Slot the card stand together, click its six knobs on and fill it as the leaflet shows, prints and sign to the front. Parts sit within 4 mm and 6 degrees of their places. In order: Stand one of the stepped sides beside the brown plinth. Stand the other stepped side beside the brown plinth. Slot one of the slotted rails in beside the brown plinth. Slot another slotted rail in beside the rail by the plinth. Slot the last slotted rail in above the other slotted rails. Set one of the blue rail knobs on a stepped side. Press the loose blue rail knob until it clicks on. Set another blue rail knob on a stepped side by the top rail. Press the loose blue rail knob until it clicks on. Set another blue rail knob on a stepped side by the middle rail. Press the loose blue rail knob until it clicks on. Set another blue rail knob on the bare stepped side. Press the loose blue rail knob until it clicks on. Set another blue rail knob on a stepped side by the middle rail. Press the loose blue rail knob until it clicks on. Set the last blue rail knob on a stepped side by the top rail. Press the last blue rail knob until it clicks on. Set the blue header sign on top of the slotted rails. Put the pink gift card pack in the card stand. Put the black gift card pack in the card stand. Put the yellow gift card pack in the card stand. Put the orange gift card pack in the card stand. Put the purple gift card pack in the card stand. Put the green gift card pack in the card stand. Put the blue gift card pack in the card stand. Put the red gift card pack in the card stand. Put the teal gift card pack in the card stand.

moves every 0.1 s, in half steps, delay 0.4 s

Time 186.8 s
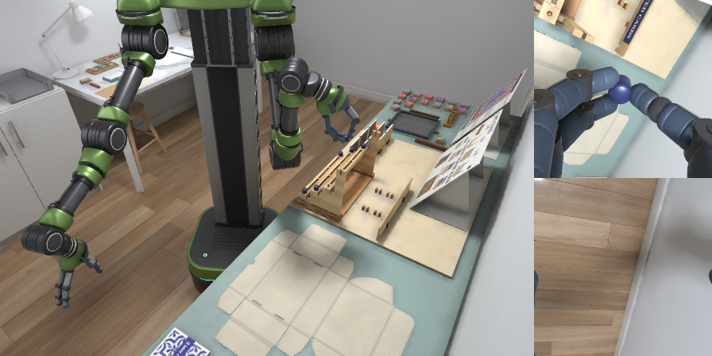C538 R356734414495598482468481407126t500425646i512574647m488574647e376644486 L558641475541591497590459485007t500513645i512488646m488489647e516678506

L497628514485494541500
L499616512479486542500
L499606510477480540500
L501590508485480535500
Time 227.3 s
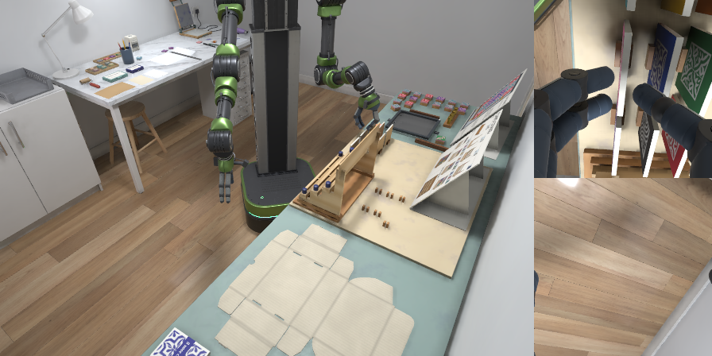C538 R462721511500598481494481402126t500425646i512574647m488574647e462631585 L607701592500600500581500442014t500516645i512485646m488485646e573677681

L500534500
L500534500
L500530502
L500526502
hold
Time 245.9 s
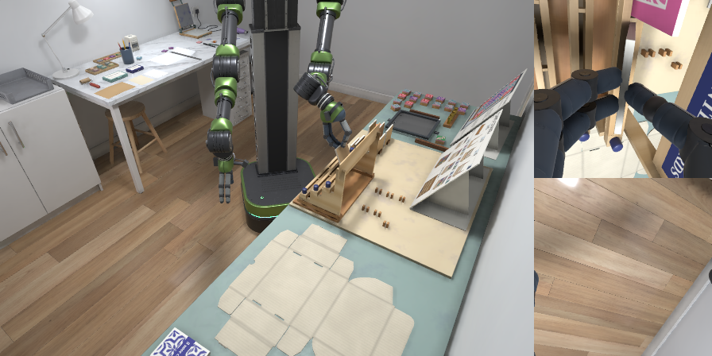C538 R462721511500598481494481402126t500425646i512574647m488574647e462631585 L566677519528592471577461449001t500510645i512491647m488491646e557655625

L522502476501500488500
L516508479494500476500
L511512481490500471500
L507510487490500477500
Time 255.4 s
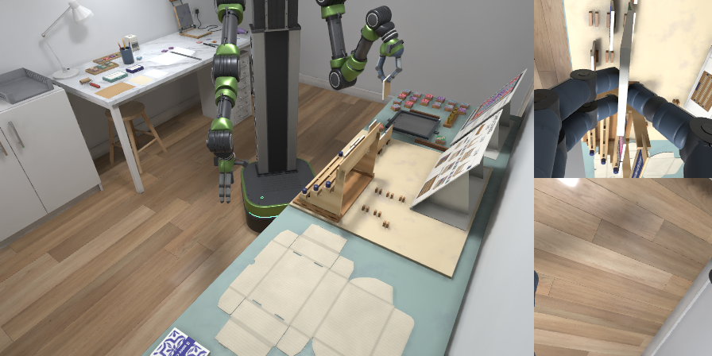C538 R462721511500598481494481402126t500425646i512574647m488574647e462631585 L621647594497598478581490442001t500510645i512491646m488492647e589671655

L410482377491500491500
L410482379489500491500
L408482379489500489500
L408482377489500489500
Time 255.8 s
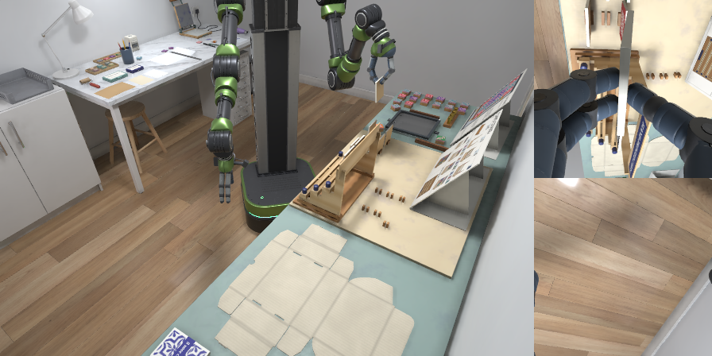C538 R462721511500598481494481402126t500425646i512574647m488574647e462631585 L608642575499597477581487442001t500510645i512491646m488492647e585666641

L410482377487500489500
L410482377487500489500
L410482379487502489500
L410482379487502489500
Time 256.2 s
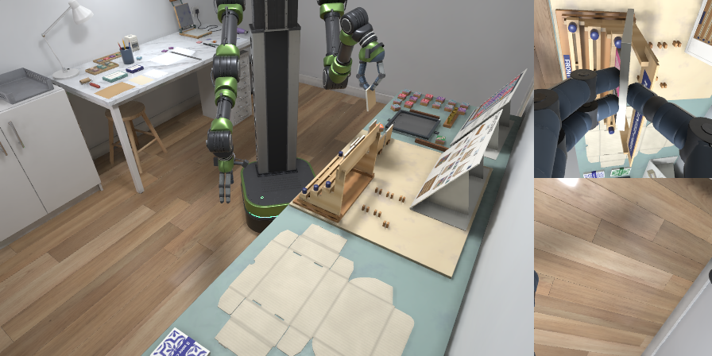C538 R462721511500598481494481402126t500425646i512574647m488574647e462631585 L594640556504596473580480443001t500510645i512491646m488492647e576661632

L410482379487502489500
L412482379489500489500
L412494379489500491500
L416510382489500491500
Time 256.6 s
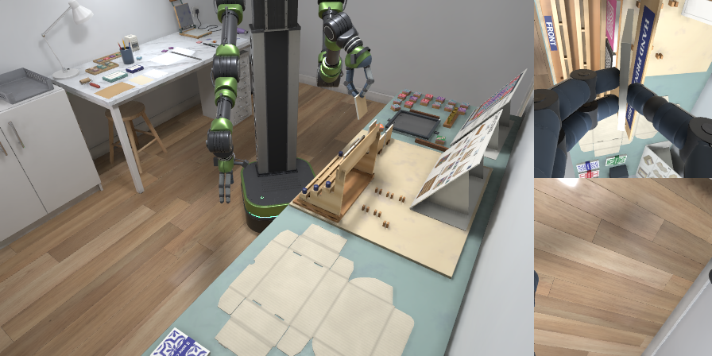C538 R462721511500598481494481402126t500425646i512574647m488574647e462631585 L580637536510594467578472444001t500510645i512491646m488492647e567654623

L425544396489502491500
L441582416489502493500
L457616441
L475638462494500496500
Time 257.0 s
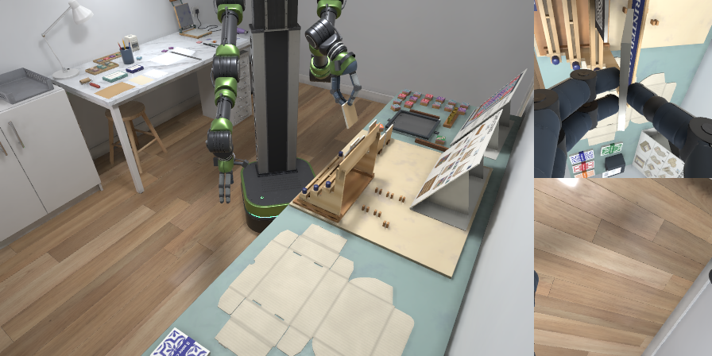C538 R462721511500598481494481402126t500425646i512574647m488574647e462631585 L565635516516591463576465446001t500510645i512491646m488492647e558644615

L486644479496500498500
L493642489t500493497i500507497
L498624496
L500602500
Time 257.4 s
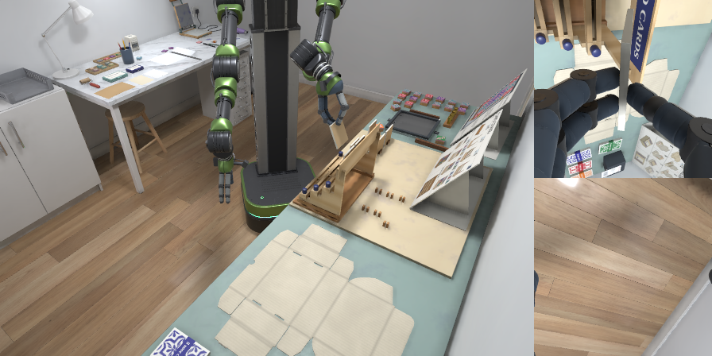C538 R462721511500598481494481402126t500425646i512574647m488574647e462631585 L556647502519589459574460447001t500510645i512491646m488492647e553639611

L500572502
hold
L502518504
hold
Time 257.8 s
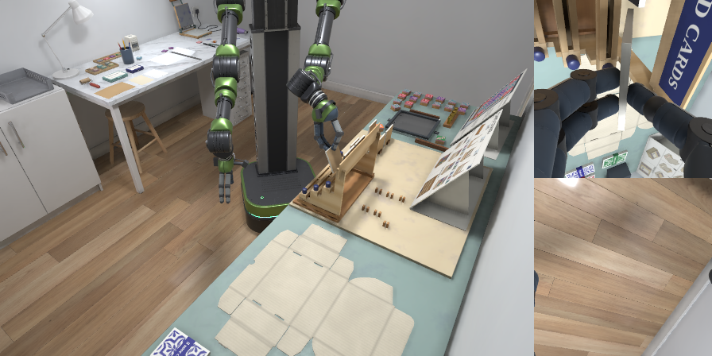C538 R462721511500598481494481402126t500425646i512574647m488574647e462631585 L554669500520588458574458448001t500510645i512491646m488492647e553643615

hold
hold
hold
hold
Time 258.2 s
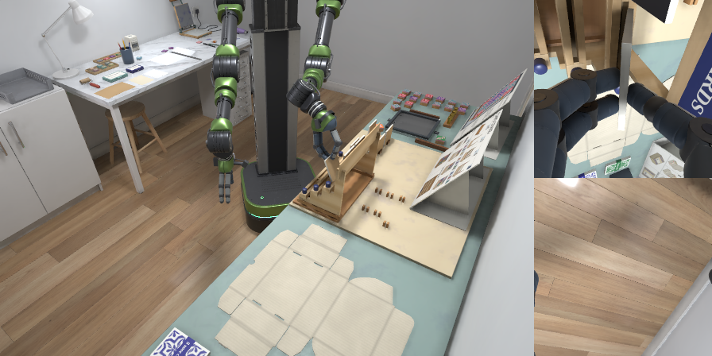C538 R462721511500598481494481402126t500425646i512574647m488574647e462631585 L554676500520588457574458448001t500510645i512491646m488492647e553644616

hold
hold
L502496504
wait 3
L502494502500504498500
L500492502498506496500
L500498502498506496500
L500504502
L500508502
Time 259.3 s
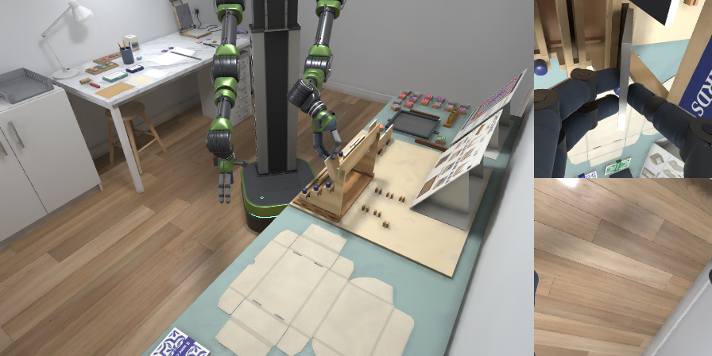C538 R462721511500598481494481402126t500425646i512574647m488574647e462631585 L554676500519588457574458447001t500510645i512491646m488492647e553645616

L500508504
L499506508
L499504510
L499504512500500502500
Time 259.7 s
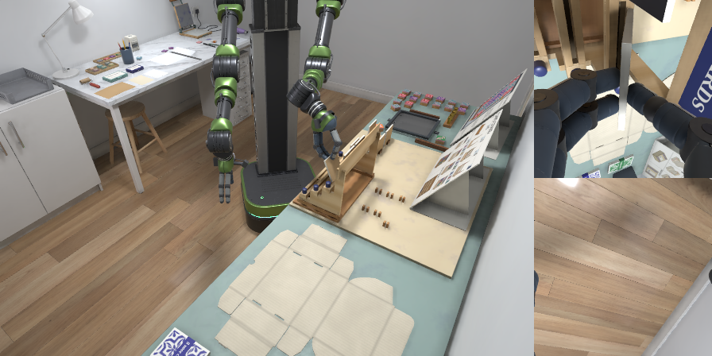C538 R462721511500598481494481402126t500425646i512574647m488574647e462631585 L554676500520588456572457446001t500510645i512491646m488492647e553646617

L503502510502500504500
L512500503509502513500
L522496494516502523500
L527492486520500526500
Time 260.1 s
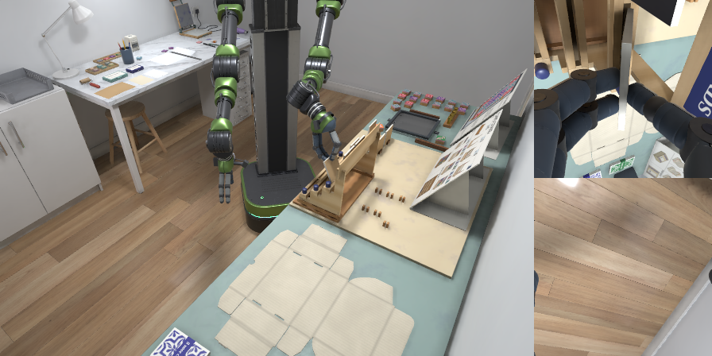C538 R462721511500598481494481402126t500425646i512574647m488574647e462631585 L554677500520588456572456446001t500510645i512491646m488492647e553646617

L529494482520500521500
L526498480510500505500
L522504478501498488500
L517510481494498476500
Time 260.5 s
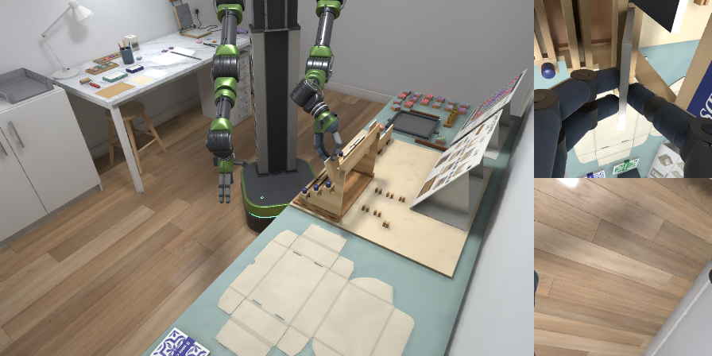C538 R462721511500598481494481402126t500425646i512574647m488574647e462631585 L555678500513591461574465443001t500510645i512491646m488492647e555646617

L511510483490500471500
L505508490490500477500
hold
Li500505498m500504498
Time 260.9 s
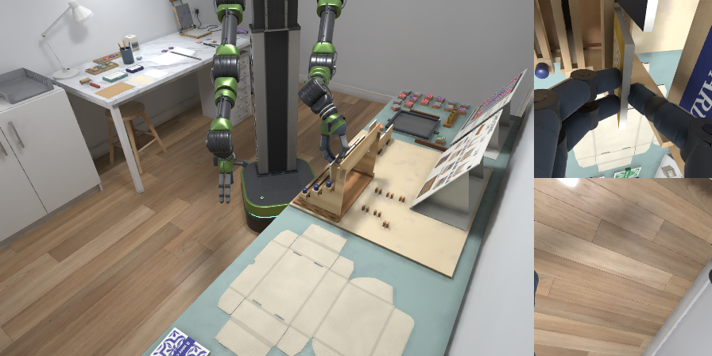C538 R462721511500598481494481402126t500425646i512574647m488574647e462631585 L559678497511593466576470442002t500511645i512491646m488493647e557640611

L504500502
hold
hold
Lt500495498i500503499m500502499
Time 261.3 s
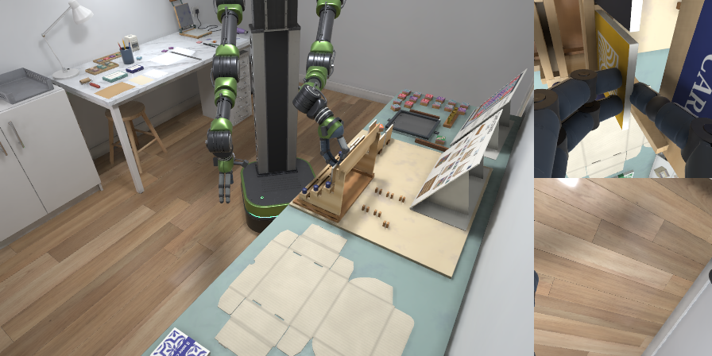C538 R462721511500598481494481402126t500425646i512574647m488574647e462631585 L559679495522590462572459444003t500512646i512491645m488494646e555638610

Lt500501500i500501500m500500501
Lt500502500i500499500m500499500
Lt500502500i500497500m500497500
Lt500503500i500495501m500496500
Li500496500m500496500
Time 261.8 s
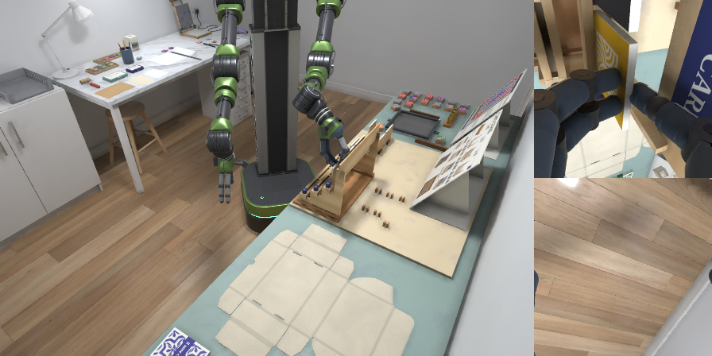C538 R462721511500598481494481402126t500425646i512574647m488574647e462631585 L560679495522590462572459444003t500512646i512491645m488493646e555638610

Lm500495500
Lt500500499i500499500
L503482508i500499501m500497501
L507456515t500499499i500499501m500498501
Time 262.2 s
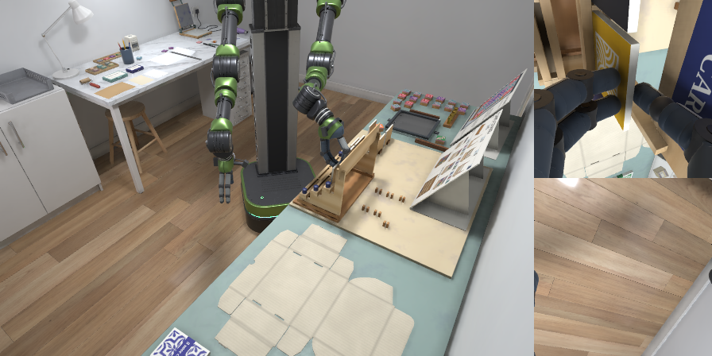C538 R462721511500598481494481402126t500425646i512574647m488574647e462631585 L560679494522590462571458444009t500516646i512489645m488491646e555638610

L517442539502500502500i500499501
L532448578506498506500m500499500
L545468611511496507500
L553490634513496507500
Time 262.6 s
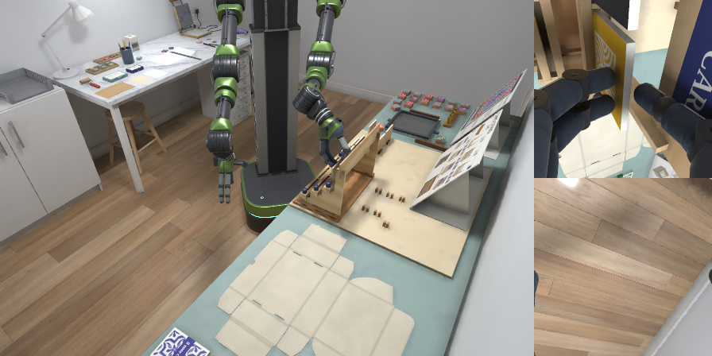C538 R462721511500598481494481402126t500425646i512574647m488574647e462631585 L560679495522590462571458444013t500517646i512486646m488487646e555639611

L557506642513496507500
L558520646515498507500
L558526644515496507500
L560532644515496509500
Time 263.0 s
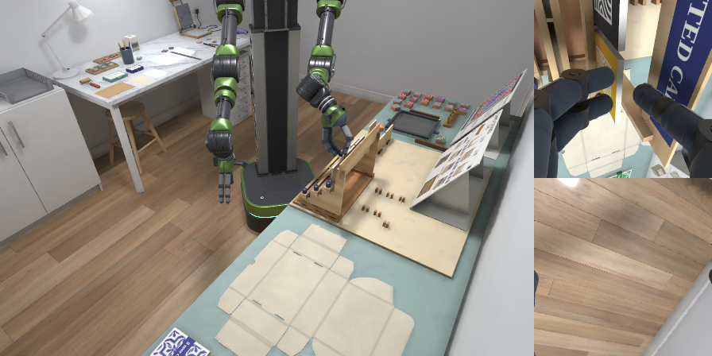C538 R462721511500598481494481402126t500425646i512574647m488574647e462631585 L563671503521591464573461443014t500516645i512485647m488485647e557646617

L563534641515496509500
L567536639515496509500
L575536634515498507500
L583536630515498507500
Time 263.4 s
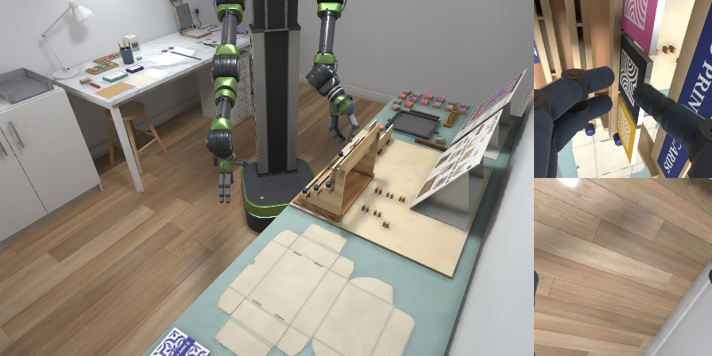C538 R462721511500598481494481402126t500425646i512574647m488574647e462631585 L572673525518594470575467442014t500516645i512485647m488485647e563660631

L590536625513498507500
L596536619513496509500
L601536612513496509500
L607536608515496509500
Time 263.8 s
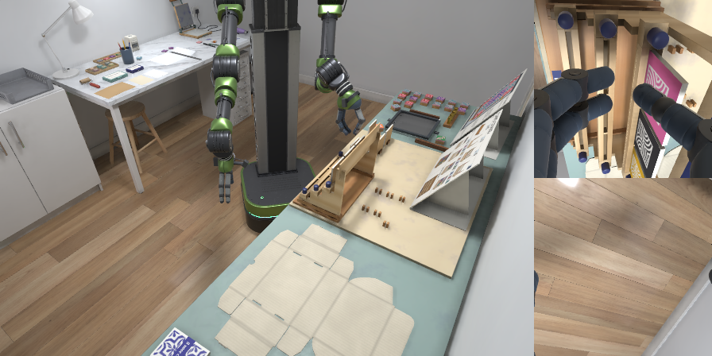C538 R462721511500598481494481402126t500425646i512574647m488574647e462631585 L582679547514596477577475442014t500516645i512485647m488485647e569669647

L613536603515498507500
L614536599513498507500
L616536597513498507500
L616538597513498507500
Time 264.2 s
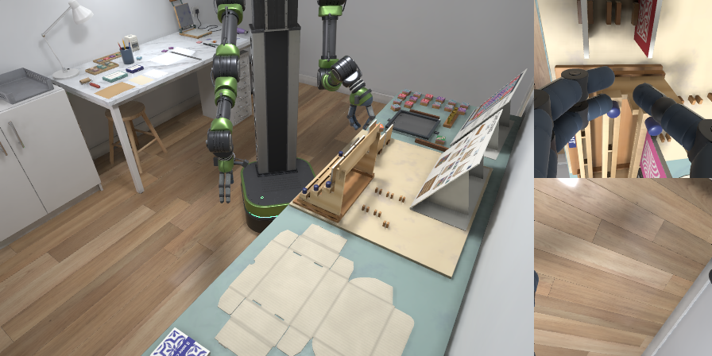C538 R462721511500598481494481402126t500425646i512574647m488574647e462631585 L596685566510598484579483441014t500516645i512485647m488485647e574674661

L614538593513498507500
L605540588510498505500
L590540575508498505500
L571540559506498504500
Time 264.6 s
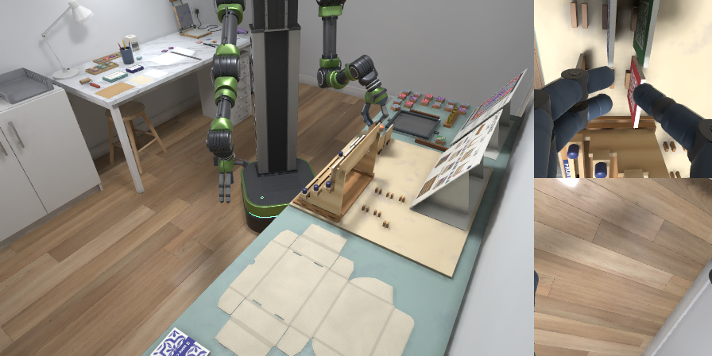C538 R462721511500598481494481402126t500425646i512574647m488574647e462631585 L614691581505599491580491441014t500516645i512485647m488485647e576676671

L550532542506500502500
hold
L511508511502500500500
hold
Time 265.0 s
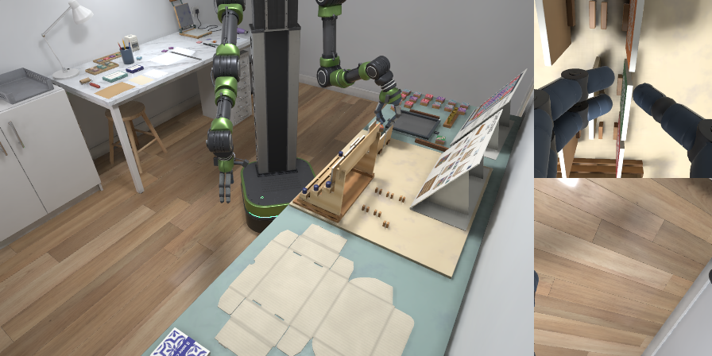C538 R462721511500598481494481402126t500425646i512574647m488574647e462631585 L631697595501600497581497442014t500516645i512485647m488485647e577676676

L500500502
hold
hold
hold
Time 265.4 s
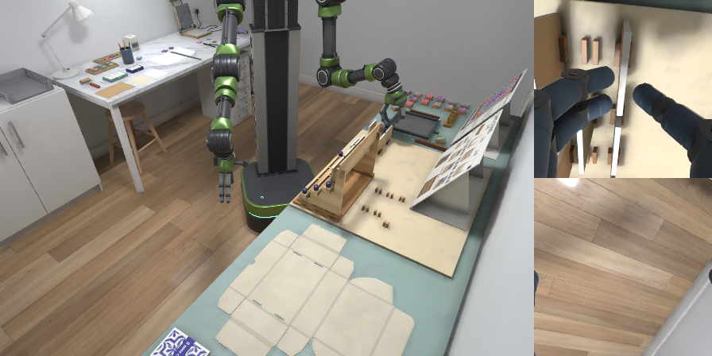C538 R462721511500598481494481402126t500425646i512574647m488574647e462631585 L637701600500600500581500442014t500516645i512485647m488485647e577676677

hold
L498500500
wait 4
L500512502
L500526502
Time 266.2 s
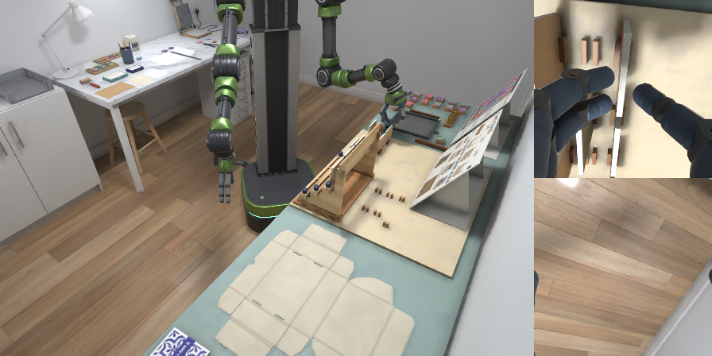C538 R462721511500598481494481402126t500425646i512574647m488574647e462631585 L637701600500600500581500442014t500516645i512485647m488485647e577676677

L500536502
L498536502
L498532502
L498526502
L500516502
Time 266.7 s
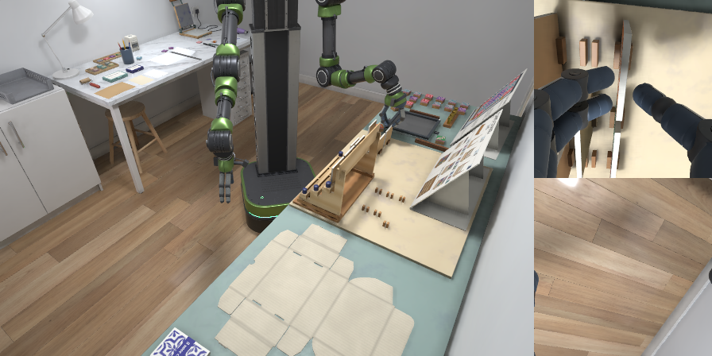C538 R462721511500598481494481402126t500425646i512574647m488574647e462631585 L637704600500600500581500442014t500516645i512485647m488485647e577676678

hold
hold
hold
hold
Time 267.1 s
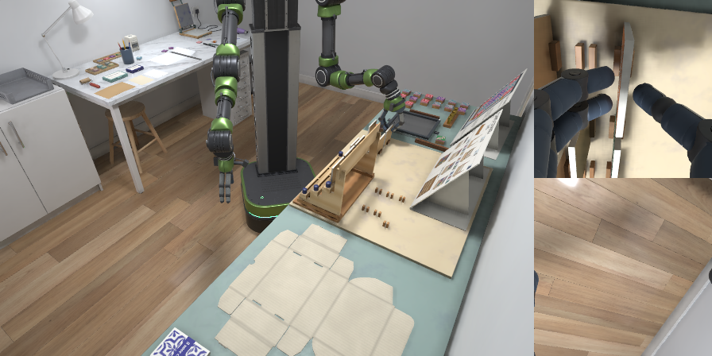C538 R462721511500598481494481402126t500425646i512574647m488574647e462631585 L637709600500600500581500442014t500516645i512485647m488485647e576677679

Lt500495500i500505500m500505500
hold
Lt500495500i500505500m500505500
Lt500495500i500505500m500505500
Lt500495500i500505500m500505500
Lt500499500i500501500m500501500
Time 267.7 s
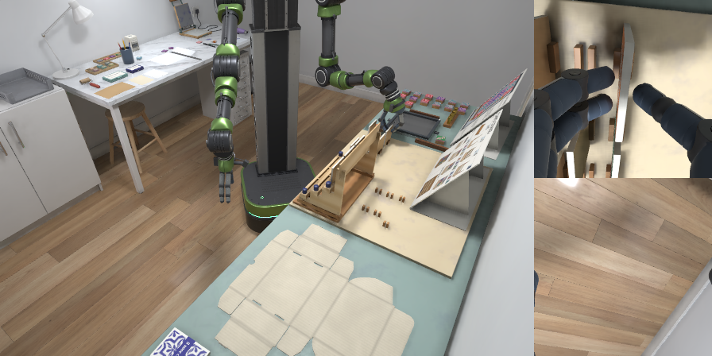C538 R462721511500598481494481402126t500425646i512574647m488574647e462631585 L637709600500600500581500442013t500516645i512486647m488486647e576677679

Lt500497498i500503498m500503498
Lt500493496i500505497m500505497
Lt500491496i500507497m500507497
hold
hold
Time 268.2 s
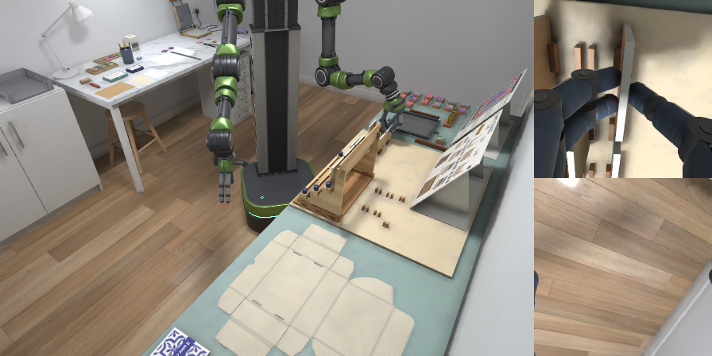C538 R462721511500598481494481402126t500425646i512574647m488574647e462631585 L637709600500600500581500442003t500511646i512491647m488491647e576677679

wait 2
L500496502
L500480502
L500454502
L498422500
L498392500
L496370498
L494358496
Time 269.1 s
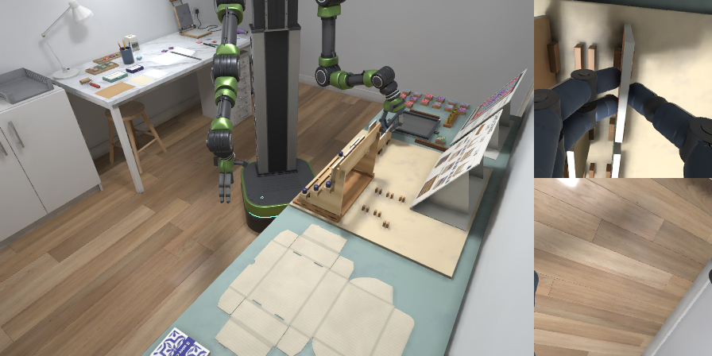C538 R462721511500598481494481402126t500425646i512574647m488574647e462631585 L637709600500600500581500442002t500510645i512491647m488491646e576677679

L487356491498500498500
L481356487
L464370473496500496500
L442394454494500494500
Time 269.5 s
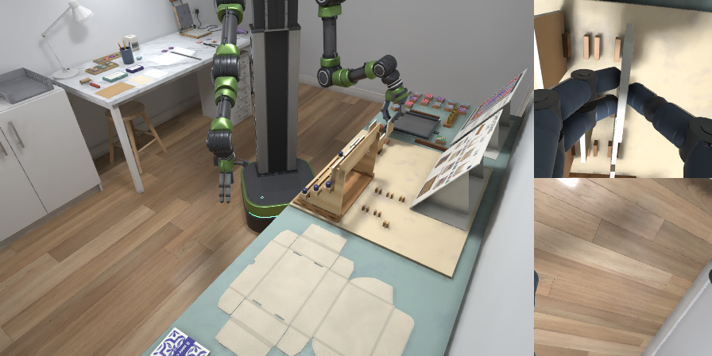C538 R462721511500598481494481402126t500425646i512574647m488574647e462631585 L637695600500600500581499442002t500510645i512491647m488491647e579676675

L421430436491500491500
L403468421489500489500
L393496412487500487500
L390512408485500485500
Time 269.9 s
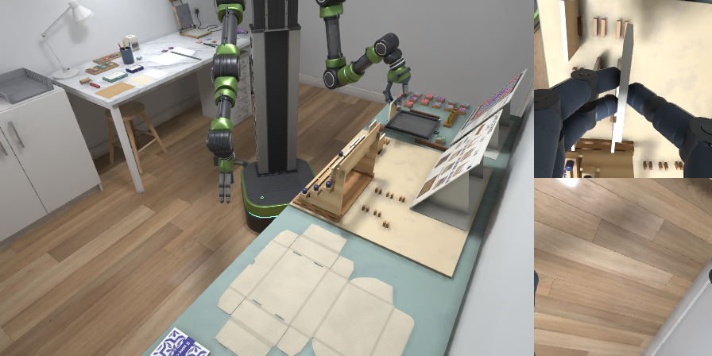C538 R462721511500598481494481402126t500425646i512574647m488574647e462631585 L634672597502600498581497442002t500510645i512491647m488491647e585674664

L388518407485500485500
L388520409485500485500
L388518407485500487500
L388518409485500487500
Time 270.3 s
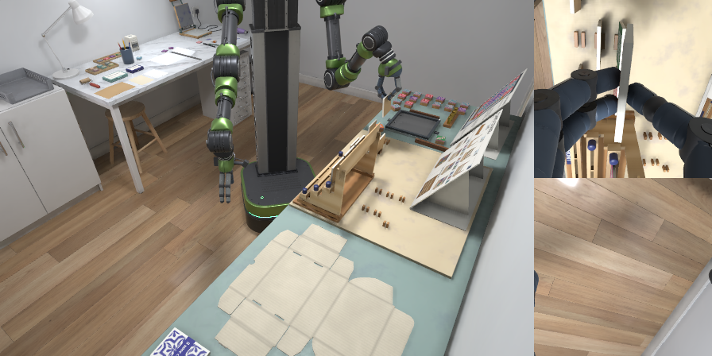C538 R462721511500598481494481402126t500425646i512574647m488574647e462631585 L621665586508599493581490442002t500510645i512491647m488491647e582672657

L388518407485500485500
L388520409485500485500
L388522409485502485500
L388524409485502485500
